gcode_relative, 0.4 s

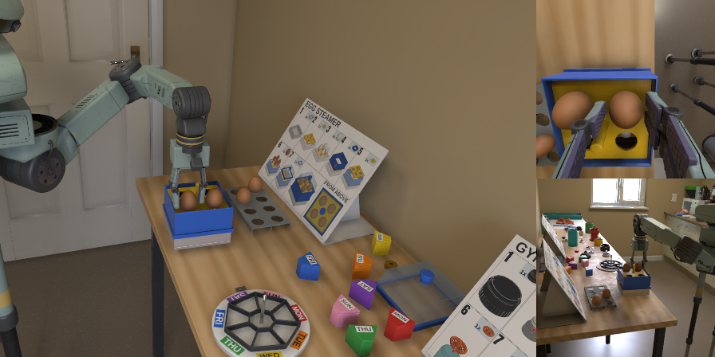R 532 -212 128, 0 1 -100, -97 26 0, 50. Base. Camera 78 -1104 716, 55 70 -46, 82 -57 11

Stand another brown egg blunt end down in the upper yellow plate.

G91 G1 X6.0 Y2.5 Z27.0
